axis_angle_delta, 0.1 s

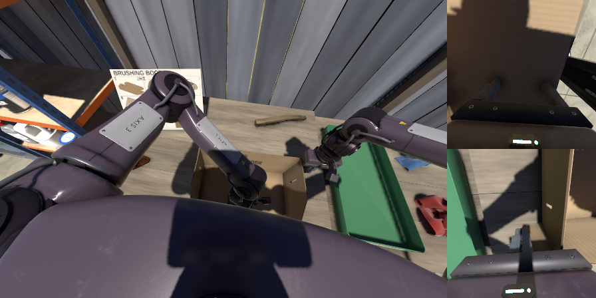R 412 -287 101, -1 0 -100, -5 100 0, 2. L 230 -26 15, 0 0 -100, -100 -6 0, 90. Base. Camera 119 11 678, 49 10 -87, 19 -98 0

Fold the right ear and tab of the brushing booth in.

right position: 0.0 0.1 0.0; rotation: 0.08 -0.19 -0.98 2.4; gripper: 1.6
left position: 0.1 0.0 -0.8; rotation: -0.02 -0.98 0.19 0.5; gripper: 9.0
base: 0.0 0.0 0.0
